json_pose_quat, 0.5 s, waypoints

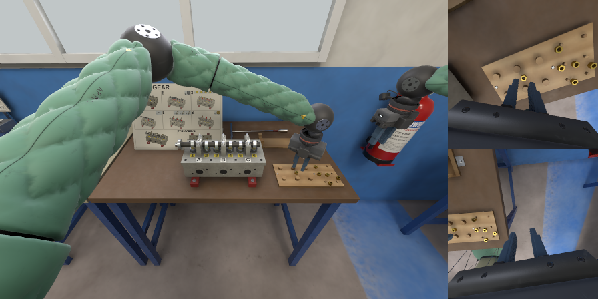R 653 -563 152, 0 0 -100, 14 -99 0, 28. L 623 -293 56, 0 0 -100, -57 -82 0, 21. Base. Head 0 39. Camera 147 -7 532, 77 0 -64, 0 -100 -1
{"right": {"position": [0.653, -0.563, 0.152], "rotation": [0.001, 0.997, 0.072, -0.001], "gripper": 0.028}, "left": {"position": [0.623, -0.293, 0.056], "rotation": [0.001, -0.955, 0.297, -0.001], "gripper": 0.021}, "base": [0.000, 0.000, 0.000], "head": [0.000, 0.682]}

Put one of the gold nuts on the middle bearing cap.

{"right": {"rotation": [0.001, 0.997, 0.071, 0.001]}, "left": {"position": [0.623, -0.293, 0.026], "rotation": [0.005, -0.951, 0.309, 0.003]}, "base": [0.000, 0.000, -0.001]}
